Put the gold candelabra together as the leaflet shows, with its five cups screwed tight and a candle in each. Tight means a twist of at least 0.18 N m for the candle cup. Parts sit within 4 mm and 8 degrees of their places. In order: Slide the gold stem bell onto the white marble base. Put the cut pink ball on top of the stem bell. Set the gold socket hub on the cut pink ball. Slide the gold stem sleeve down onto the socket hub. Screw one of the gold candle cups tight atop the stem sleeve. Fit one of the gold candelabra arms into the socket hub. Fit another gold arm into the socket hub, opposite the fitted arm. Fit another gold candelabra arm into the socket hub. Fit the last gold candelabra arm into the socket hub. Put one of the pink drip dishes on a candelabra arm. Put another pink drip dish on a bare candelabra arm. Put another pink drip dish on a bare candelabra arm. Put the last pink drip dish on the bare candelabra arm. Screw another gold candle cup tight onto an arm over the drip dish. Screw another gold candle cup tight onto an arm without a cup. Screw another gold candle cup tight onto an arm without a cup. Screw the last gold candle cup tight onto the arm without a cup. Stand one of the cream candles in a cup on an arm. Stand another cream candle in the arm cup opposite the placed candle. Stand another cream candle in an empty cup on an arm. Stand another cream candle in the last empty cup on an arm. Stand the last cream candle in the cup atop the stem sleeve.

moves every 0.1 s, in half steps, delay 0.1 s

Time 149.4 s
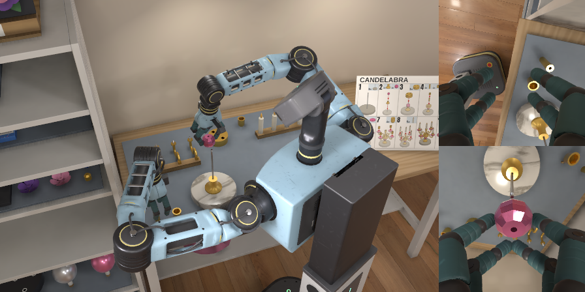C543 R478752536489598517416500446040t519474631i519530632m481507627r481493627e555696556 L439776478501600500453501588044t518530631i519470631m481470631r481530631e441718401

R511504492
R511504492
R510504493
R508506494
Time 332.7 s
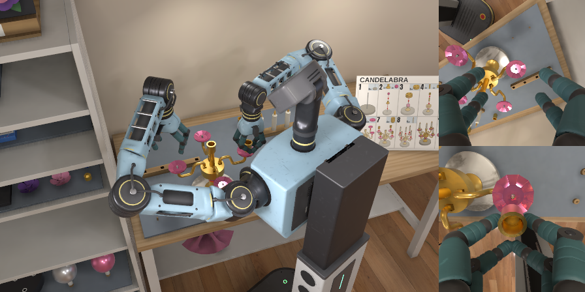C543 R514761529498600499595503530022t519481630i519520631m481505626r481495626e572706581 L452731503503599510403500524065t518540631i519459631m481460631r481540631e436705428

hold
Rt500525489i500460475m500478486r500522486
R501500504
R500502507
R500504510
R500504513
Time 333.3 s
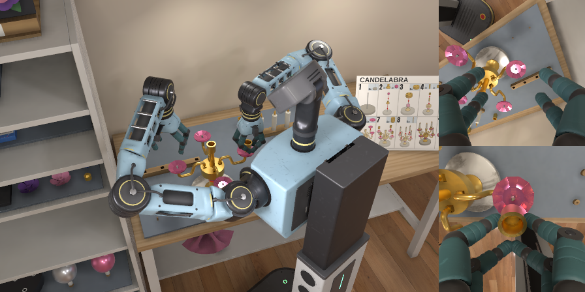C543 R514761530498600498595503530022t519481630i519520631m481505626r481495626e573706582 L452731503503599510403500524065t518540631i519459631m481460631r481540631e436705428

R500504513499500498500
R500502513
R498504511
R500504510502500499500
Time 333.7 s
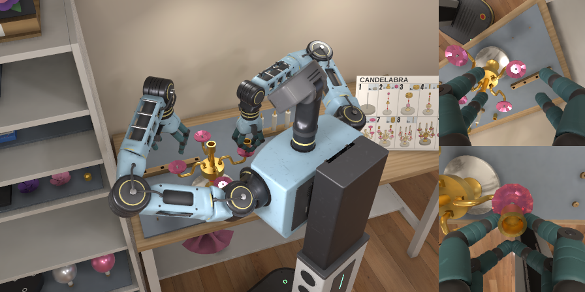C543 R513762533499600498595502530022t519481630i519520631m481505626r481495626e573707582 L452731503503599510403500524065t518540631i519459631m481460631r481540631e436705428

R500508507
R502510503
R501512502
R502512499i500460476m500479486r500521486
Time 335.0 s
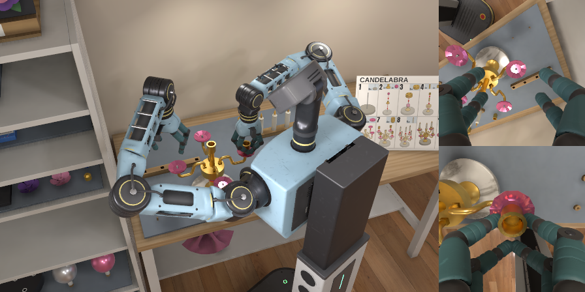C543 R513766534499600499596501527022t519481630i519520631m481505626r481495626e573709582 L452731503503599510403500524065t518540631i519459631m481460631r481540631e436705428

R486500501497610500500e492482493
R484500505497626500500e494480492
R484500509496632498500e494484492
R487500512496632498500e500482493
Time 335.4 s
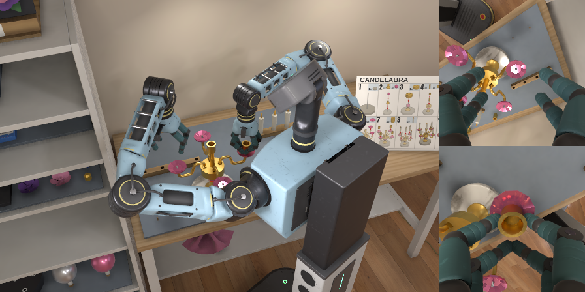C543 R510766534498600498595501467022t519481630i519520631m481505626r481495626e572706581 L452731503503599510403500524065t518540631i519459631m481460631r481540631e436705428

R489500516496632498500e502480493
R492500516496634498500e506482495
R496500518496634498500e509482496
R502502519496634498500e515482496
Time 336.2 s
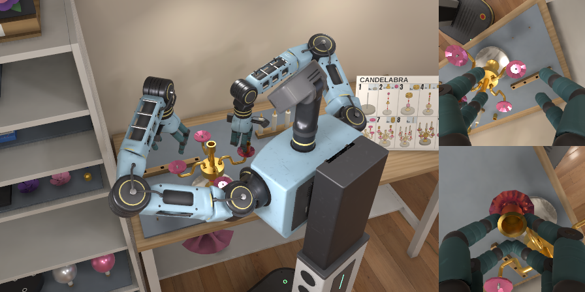C543 R508766540497600498460497408022t519481630i519520631m481505626r481495626e575699579 L452731503503599510403501524065t518540631i519459631m481460631r481540631e436705428

R518502511496634498500e521476491
R520502507497632500500e520474490
R522502503498632497500e516474488
R522500499498634497500e513472485
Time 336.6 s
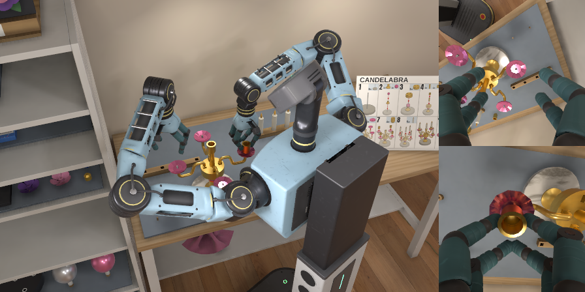C543 R511766542496600498405496468022t519481630i519520631m481505626r481495626e579694578 L452731503503599510403500524065t518540631i519459631m481460631r481540631e436705428

R521500494498634497500e511470484
R520500490497634500500e508468481
R518502487496634498500e503466478
R515502483496634498500e499464473
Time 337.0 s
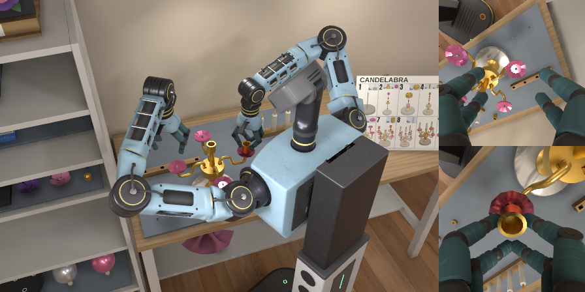C543 R514766542497600499412497548022t519481631i519520631m481505626r481495626e582689575 L452731503503599510403500524065t518540631i519459631m481460631r481540631e436705428

R509500483498634497500e494462469
R505500481498632497500e491460464
R503500480498632497500e485460461
R500500480496634498500e485460457
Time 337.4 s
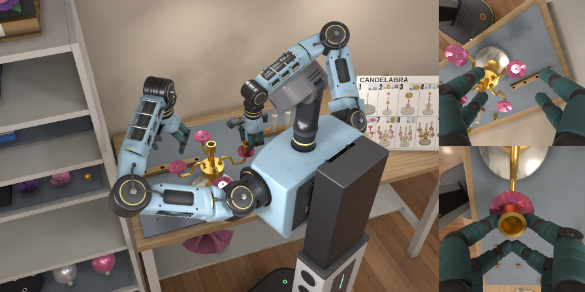C543 R516766539498600500476500597022t519481631i519520631m481505626r481495626e581682569 L452731503503599510403500524065t518540631i519459631m481460631r481540631e436705428

R495500481496634498500e482460453
R491500482496634498500e478460449
R491500484496626498500
R493500490499588498500t500524490i500460475
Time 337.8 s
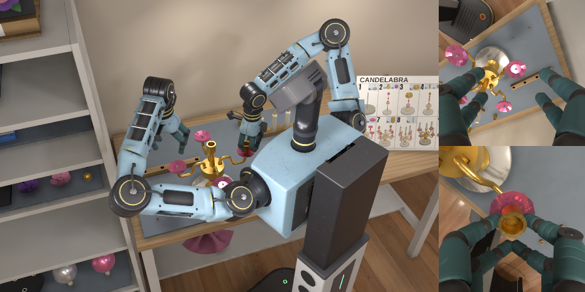C543 R515766536499600499555502583022t519481630i519520631m481505626r481495626e578674561 L452731503503599510403500524065t518540631i519459631m481460631r481540631e436705428

hold
R502500499500512500500
hold
hold
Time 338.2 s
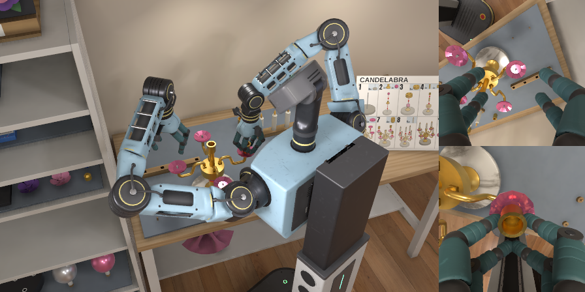C543 R514766535499600499583501556022t518481631i519520631m481505626r481495626e577671556 L452731503503599510403500524065t518540631i519459631m481460631r481540631e436705428

R502502499500496500500t500519493i500468483m500484490r500516490
R503502500500494500500t500507498i500488496m500494497r500506497
R503500500500490500500t500499500i500501500m500501500r500499500
R504500502500484500500t500497500i500503500m500503500r500497500
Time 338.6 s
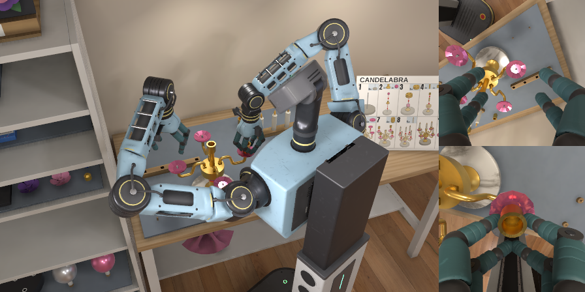C543 R514766535499600499582502557023t518481631i519520631m481505626r481495626e577671557 L452731503503599510403500524065t518540631i519459631m481460631r481540631e436705428

R507500502500470500500t500495500i500504500m500505500r500495500
R508500504501452502500t500493500i500506500m500513503r500487503
R512500509501420502500m500514504r500486504e514524535
R512500513502388503500t500499501i500501500m500513504r500487504e518534544
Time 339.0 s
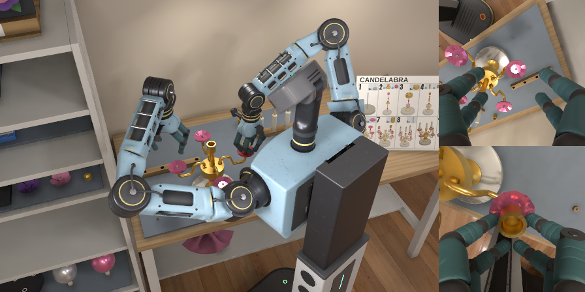C543 R515766535499600499571502570033t518476631i519525631m481511627r481489627e578673559 L451731503503599510403501524065t518540631i519459631m481460631r481540631e436705428

R512500516502370503500t500501500m500508502r500491502e520542550
R507498520502364503500m500505501e519546551
R504498522501362502500e512546546
R499498521501362502500e509546541
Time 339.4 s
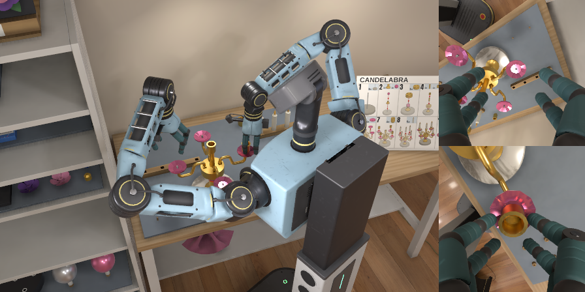C543 R516766538498600499505501600036t518474631i519526631m481523631r481476631e581680567 L452731503503599510403500524065t518540631i519459631m481460631r481540631e436705428

R495500519504360502500e501544534
R489500516504360502500m500501500e496542531
R485500514504362502500e489538526
R483500511504362502500e486534521
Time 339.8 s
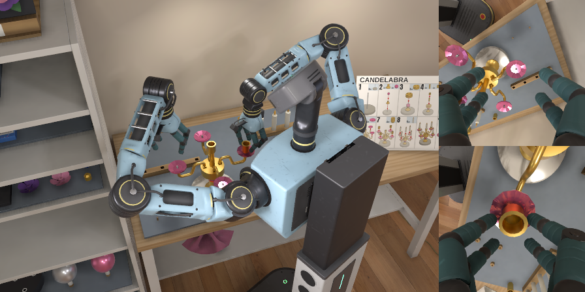C543 R515766541498600499427499569035t518474631i519526631m481525631r481475631e582688574 L452731503503599510403500524065t518540631i519459631m481460631r481540631e436705428

R482500506502362503500e483532518
R480498500502362503500e481530515
R481498495504362502500e477530513
R481500492504362502500e474528509
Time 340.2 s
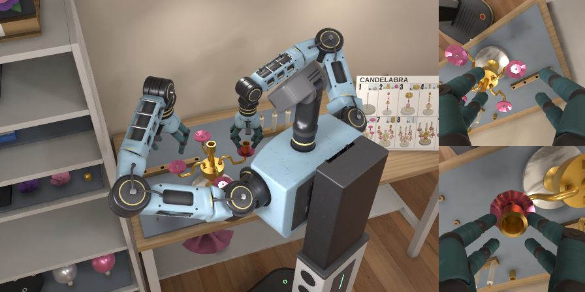C543 R512766543498600498401497490035t518474631i519526631m481525631r481475631e579693577 L452731503503599510403500524065t518540631i519459631m481460631r481540631e436705428

R483500488504360502500e475524507
R486500485504360502500e476522505
R490498480502362503500e479524506
R496498478502362503500e479526506
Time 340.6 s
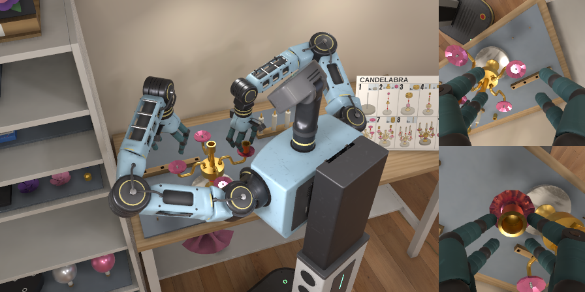C543 R508766541498600499443498418035t518474631i519526631m481525631r481475631e575698579 L452731503503599510403500524065t518540631i519459631m481460631r481540631e436705428

R500498477504362502500e484522505
R505500476504362502500e486520505
R509500478504362502500e489520506
R513500480502360503500e495522506
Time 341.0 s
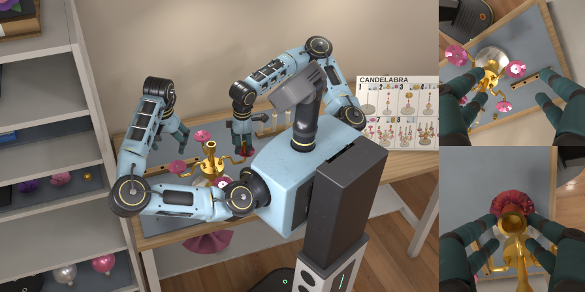C543 R507766537498600499525499403035t518474631i519526631m481525631r481475631e572702580 L452731503503599510403500524065t518540631i519459631m481460631r481540631e436705428

R518500484504360502500e499522508
R520500487504362502500e504522509
R523500490504362502500e507522510
R524500495503362500500e510522510
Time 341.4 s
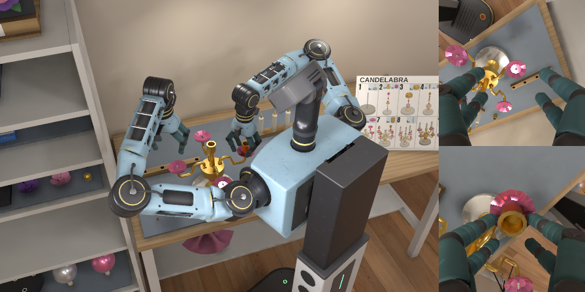C543 R510766534498600499590502457035t518474631i519526631m481525631r481475631e572705581 L452731503503599510403500524065t518540631i519459631m481460631r481540631e436705428

R524500499503362500500e517522512
R522500503503370500500e516522511
R515500503501408502500e513516508
hold
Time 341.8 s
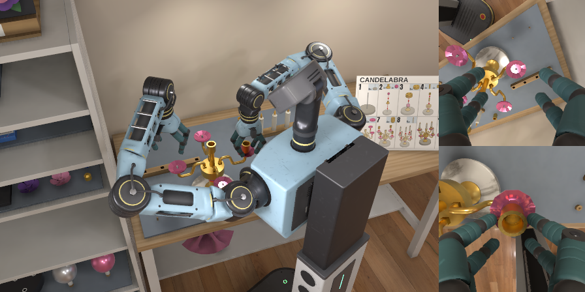C543 R513766534498600499592503539035t518474631i519526631m481525631r481475631e574709583 L452731503503599510403501524065t518540631i519459631m481460631r481540631e436705428

hold
hold
hold
R503498500t500511500i500489500m500489500r500510500
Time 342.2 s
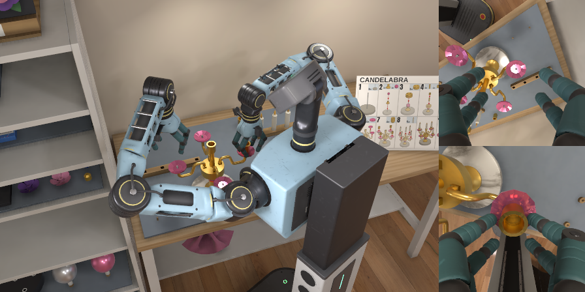C543 R514766534498600498583503556035t518474631i519526631m481525631r481475631e575710583 L452731503503599510403500524065t518540631i519459631m481460631r481540631e436705428

R503496500501502502500t500506499i500489498m500491498r500509498
R503498500501504502500t500503500i500496500m500497500r500503500
R502498499500508500500i500501499m500496500r500504500
R500500497500524500500
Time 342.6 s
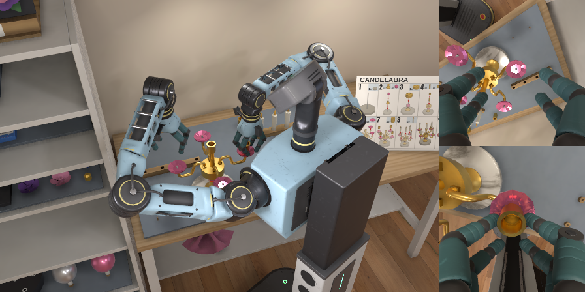C543 R514766534497600499583503555027t518478631i519522631m481518630r481482630e575710583 L452731503503599510403500524065t518540631i519459631m481460631r481540631e436705428

R495500496499544498500
R489500496499580498500t500508498i500487497m500491497r500509497
R485500497497610500500t500518493i500472489m500478489r500522489e486482491
R482500499497630500500t500526488i500461479m500467479r500533479e487476490
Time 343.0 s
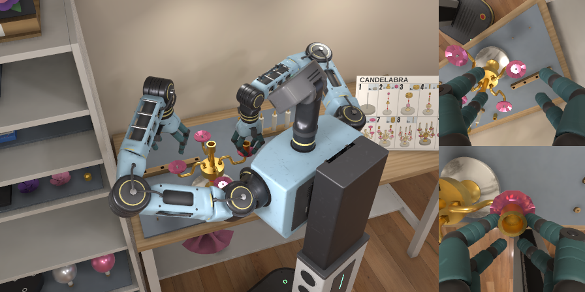C543 R513766534498600499597502524025t518480631i519522631m481512630r481488629e574709583 L452731503503599510403500524065t518540631i519459631m481460631r481540631e436705428

R481500505497638500500t500526487i500461477e490476490
R482498509496640498500t500527487i500460476m500475483r500525483e491480492
R484498512497640500500r500524484e496478491
R488498517497640500500e500480493
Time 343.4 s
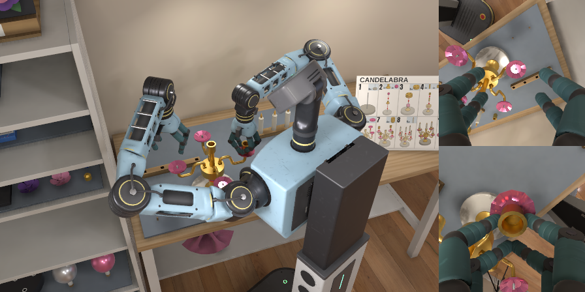C543 R509766535498600499582501443023t518481630i519520631m481505626r481495626e571705581 L451731503503599510403500524065t518540631i519459631m481460631r481540631e436705428

R492498519497640500500e505480494
R497498520497640500500e509482496
R501500522497638500500e511482494
R506500521497638500500e516480495
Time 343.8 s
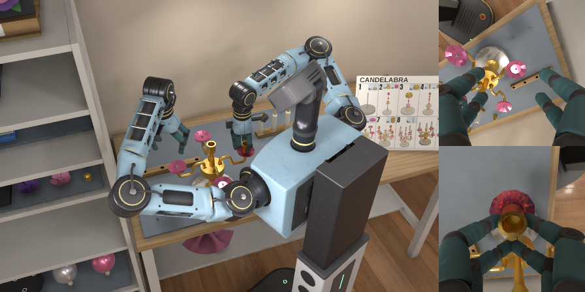C543 R507766538498600499510499400023t518481630i519520631m481505626r481495626e572702580 L451731503503599510403500524065t518540631i519459631m481460631r481540631e436705428

R511500522496640498500e519478495
R515500519496640498500e521478494
R519498515496640498500e521480494
R523500510499640498500e522478493
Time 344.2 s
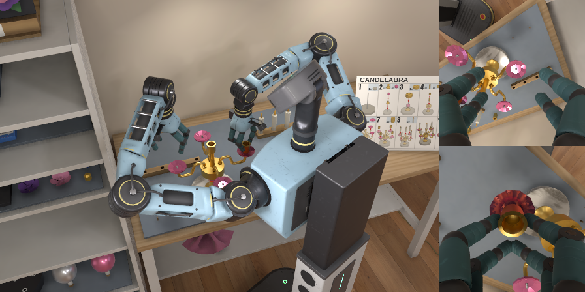C543 R509766542498600498431497428023t518481630i519520631m481505626r481495626e575698579 L452731503503599510403500524065t518540631i519459631m481460631r481540631e436705428

R523500507499640498500e521474491
R524500502496638498500e519472488
R525498496496638498500e518470487
R524500492496640498500e515470483
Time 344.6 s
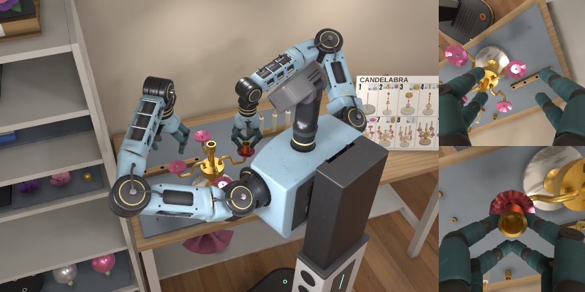C543 R512766543497600499400497506023t518481630i519520631m481505626r481495626e580693577 L452731503503599510403500524065t518540631i519459631m481460631r481540631e436705428

R522500489496640498500e511468479
R519500485496640498500e506464475
R517500482496640498500e501462472
R511498479496640498500e494460469
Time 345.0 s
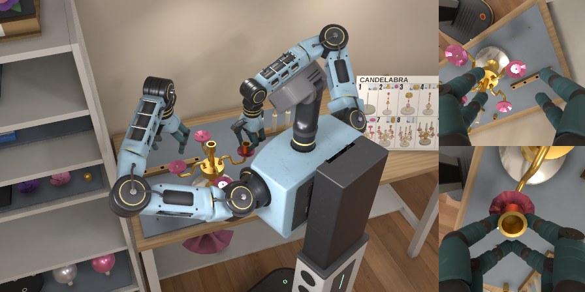C543 R516767541497600499440499580023t518482630i519520631m481505626r481495626e582687574 L452731503503599510403500524065t518540631i519459631m481460631r481540631e436705428

R506498478496640498500e491460464
R500498477496638498500e486458458
R499500478496638498500e482456453
R493498480496640498500e478456449
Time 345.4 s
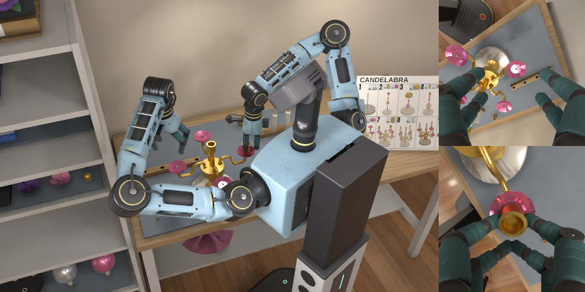C543 R516767537498600499522502598023t518481630i519520631m481505626r481495626e581680567 L452731503503599510403500524065t518540631i519459631m481460631r481540631e436705428

R489498483497632500500e477460447
R492498489499592498500
R498498494500546500500
hold
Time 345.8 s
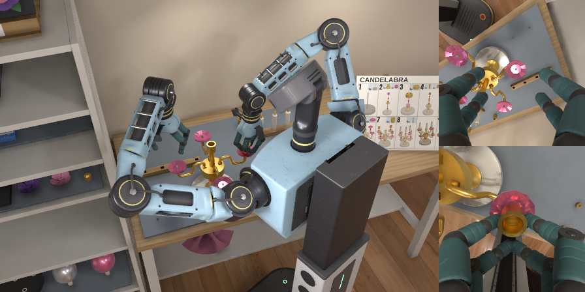C543 R514766534498600499580502560023t518482630i519520631m481505626r481495626e577672558 L451731503503599510403500524065t518540631i519459631m481460631r481540631e436705428

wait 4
Rt500525488i499459476
hold
hold
R506498501500498500500t500514495i500477491m500487493r500513493
R506498501500494500500t500501500i500501500m500499500r500499500
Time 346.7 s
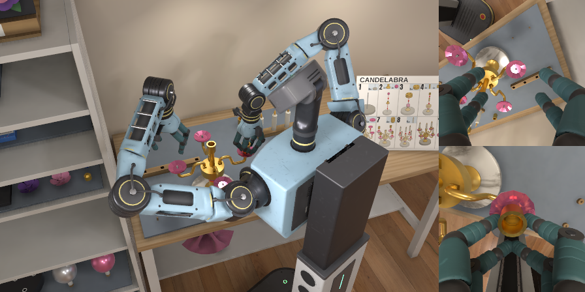C543 R514766534498600499582502558023t518481630i519520631m481505626r481495626e577672558 L451731503503599510403500524065t518540631i519459631m481460631r481540631e436705428

R506500501500490500500t500498500i500502500m500502500r500498500
R506500501501484502500t500496500i500504500m500504500r500496500
R507500502501470502500t500494500i500505500m500512502r500489502
R509498506501452502500t500493500i500506500m500514503r500487503
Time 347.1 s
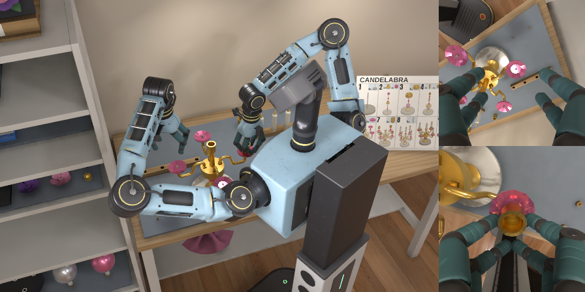C543 R515766534498600499578502562028t518478631i519523631m481507627r481492627e578672559 L451731503503599510403500524065t518540631i519459631m481460631r481540631e436705428

R510498510501420502500t500498500i500501500m500514503r500487503
R512500516501390502500m500510502r500491502e520538545
R510500520501370502500r500494502e518544547
R509500521503364500500i500499500m500504501r500496501e515544546
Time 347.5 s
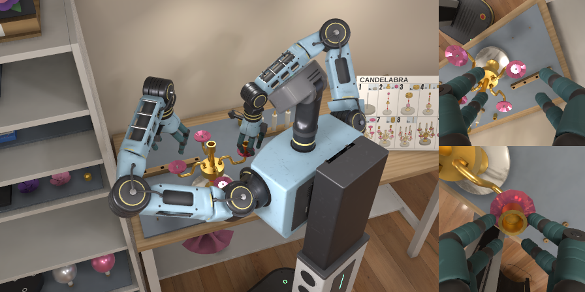C543 R516766536497600499544502590036t518474631i519526631m481521630r481479630e580677564 L451731503503599510403500524065t518540631i519459631m481460631r481540631e436705428

R501498522504362502500e510546543
R497498520504362502500e506544538
R492500519502362503500e501542532
R491500517504362502500e496538528
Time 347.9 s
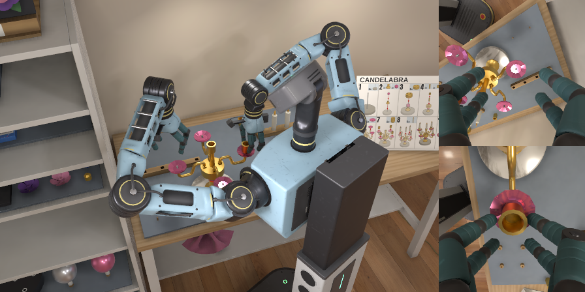C543 R516766540498600499461500592035t518474631i519526631m481525631r481475631e582685572 L452731503503599510403500524065t518540631i519459631m481460631r481540631e436705428

R485500514504362502500e490536523
R483498511504362502500e485534519
R481500505504362502500e482532516
R480498500504362502500e480528513
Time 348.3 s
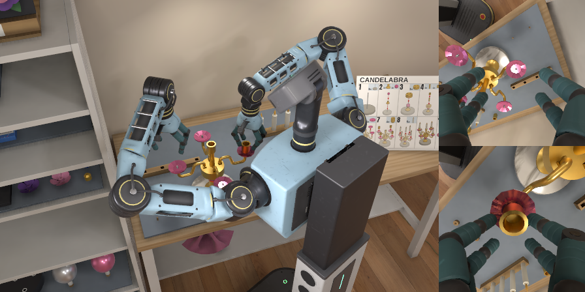C543 R514766543498600499405498531035t518474631i519526631m481525631r481475631e581692576 L452731503503599510403500524065t518540631i519459631m481460631r481540631e436705428

R481500495504362502500e477528513
R481498492504362502500e477526510
R483498488502362503500e476526508
R486498485502362503500e476524505
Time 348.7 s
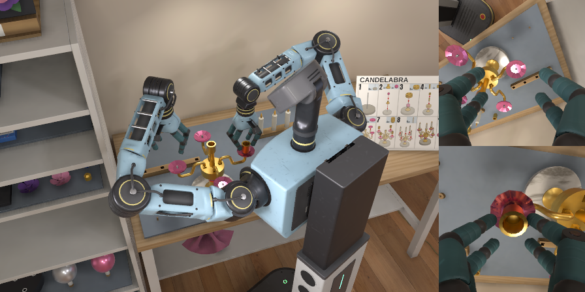C543 R510766542498600499414497448035t518474631i519526631m481525631r481475631e577697579 L452731503503599510403500524065t518540631i519459631m481460631r481540631e436705428

R491500482504362502500e479522506
R496500478504362502500e478524504
R499500476504362502500e484520505
R505498476504362502500e486522505
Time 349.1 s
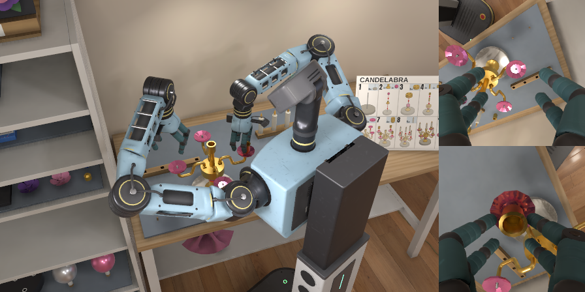C543 R507766540498600499483498401035t518474631i519526631m481525631r481475631e574701580 L452731503503599510403500524065t518540631i519459631m481460631r481540631e436705428

R509500478504362502500e492520506
R513498480504362502500e495520506
R518500484502362503500e499520506
R520500487501362502500e507520510
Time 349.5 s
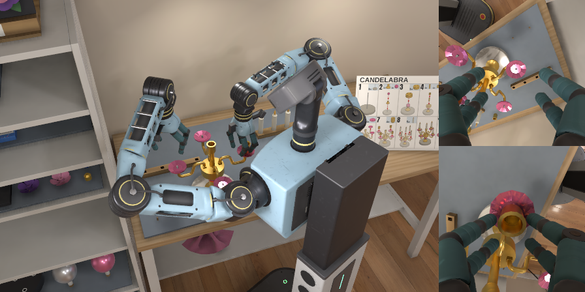C543 R508766536498600499564501423035t518474631i519526631m481525631r481475631e572704581 L452731503503599510403500524065t518540631i519459631m481460631r481540631e436705428

R523500490504362502500e507522510
R524500495504362502500e510522510
R524500499504362502500e512522509
R522500503503370500500e516524511
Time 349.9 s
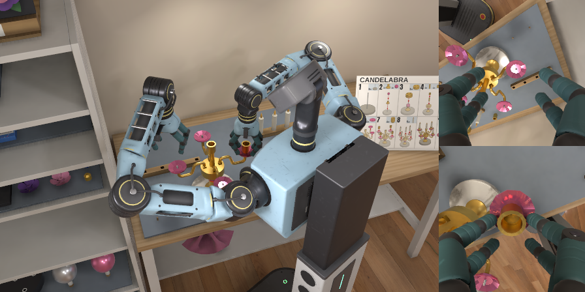C543 R512766534497600499600503498035t518474631i519526631m481525631r481475631e573708582 L452731503503599510403500524065t518540631i519459631m481460631r481540631e436705428

R516500505501410502500e512516506
R510500503501454502500
hold
hold
